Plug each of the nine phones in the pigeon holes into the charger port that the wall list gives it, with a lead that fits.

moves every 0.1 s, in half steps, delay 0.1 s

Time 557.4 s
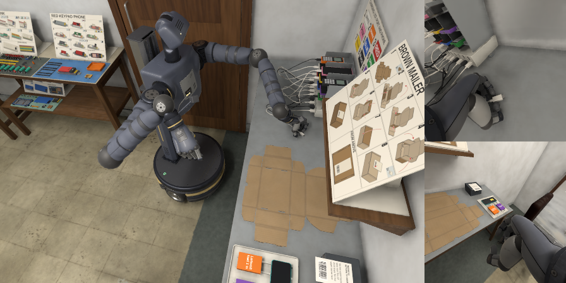C551 R476691393532594510530500405013t517528606i517567608m506543574r490540566l478539560e390693395 L597757467521594475423500436010t518470606i518436608m506457574r490460566l478461559e546688536

hold
L500510500502500500500t500496501i500504501
Li500505500
hold
Lt499497500i500505500
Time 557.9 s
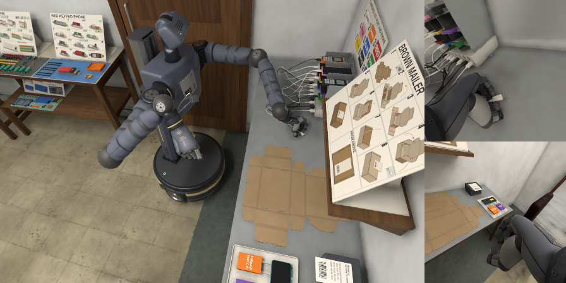C551 R476691393532594510530500405013t517528606i517567608m506543574r490540566l478539560e390693395 L597757467521594475423501436005t518468606i518439608m506457574r490460566l478461559e545688536

Li500505500
Lt499498500
Lt500499499i501503499
L500510500500500500500t501491495i502509494m500500497r500499498l501500498
L500510500492500492500t501484491i503515490r500500497
L500510500482502486500t501482490i503516489m500500497r500500497l501500497
